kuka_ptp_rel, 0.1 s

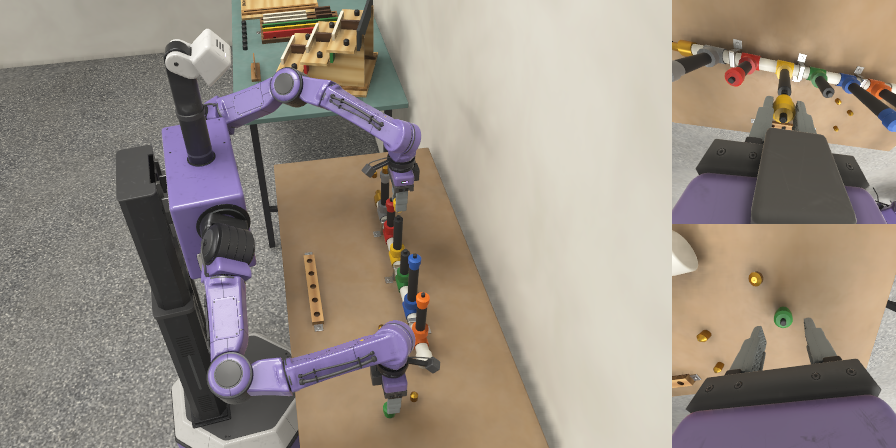R joints 146 116 38 107 29 120 -34, 360 -544 880, 0 0 -100, -13 -99 0, 54. L joints 122 -13 57 54 -12 -96 75, 529 -100 1053, 0 0 -100, -12 -99 0, 30. Torso joints 747. Base. Camera 93 -1251 2146, 16 71 -69, 97 -26 -4

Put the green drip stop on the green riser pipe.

R: PTP_REL {A1 0.48, A2 0.55, A3 -1.36, A4 -0.17, A5 -0.12, A6 -1.22, A7 0.63}
L: PTP_REL {A1 -0.26, A2 0.06, A3 -0.26, A4 0.78, A5 -0.61, A6 1.12, A7 -0.14}
L: GRIP(20.6)
